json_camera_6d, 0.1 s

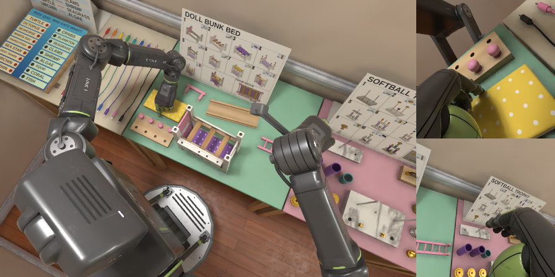R 215 7 651, 1 31 95, 75 -63 20, 96, tips 15 -12 123, 21 106 124, 4 106 125, -13 107 122, -28 104 102. L -183 -143 1151, 0 31 95, 46 -85 27, 60, tips 15 5 125, 15 -97 126, 6 -43 68, -10 -40 60, -21 -40 55. Base. Camera 1829, -1 -31 -95
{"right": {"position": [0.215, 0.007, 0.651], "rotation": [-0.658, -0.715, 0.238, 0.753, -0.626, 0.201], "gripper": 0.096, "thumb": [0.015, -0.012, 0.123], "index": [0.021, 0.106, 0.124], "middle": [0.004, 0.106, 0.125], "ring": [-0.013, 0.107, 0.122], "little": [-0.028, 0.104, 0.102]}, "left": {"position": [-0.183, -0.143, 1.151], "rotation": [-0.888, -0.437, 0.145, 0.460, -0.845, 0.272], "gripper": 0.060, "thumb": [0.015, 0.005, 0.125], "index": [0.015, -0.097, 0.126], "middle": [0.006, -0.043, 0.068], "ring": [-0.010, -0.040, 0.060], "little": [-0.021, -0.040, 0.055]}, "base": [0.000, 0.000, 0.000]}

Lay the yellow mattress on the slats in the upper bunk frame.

{"right": {"position": [0.215, 0.007, 0.651], "rotation": [-0.658, -0.715, 0.238, 0.753, -0.627, 0.200], "gripper": 0.096, "thumb": [0.015, -0.012, 0.123], "index": [0.021, 0.106, 0.124], "middle": [0.004, 0.106, 0.125], "ring": [-0.013, 0.107, 0.122], "little": [-0.028, 0.104, 0.102]}, "left": {"position": [-0.183, -0.146, 1.142], "rotation": [-0.888, -0.437, 0.145, 0.461, -0.845, 0.271], "gripper": 0.045, "thumb": [0.015, -0.008, 0.127], "index": [0.015, -0.087, 0.128], "middle": [0.006, -0.043, 0.066], "ring": [-0.010, -0.041, 0.058], "little": [-0.021, -0.039, 0.053]}, "base": [0.000, 0.000, 0.000]}
